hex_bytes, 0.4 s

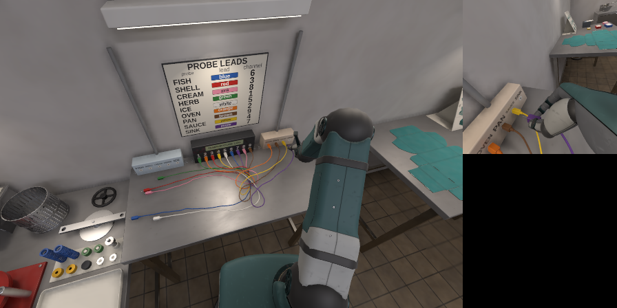R 319 709 681, -43 64 64, 90 27 33, 0, tips 17 37 124, 16 58 125, 6 45 63. Base. Head 0 48. Camera 1661, 0 74 67, 100 0 0

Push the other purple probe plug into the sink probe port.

806B6D9DC7A08228ABFFF800800800800800800800800800800800800800800
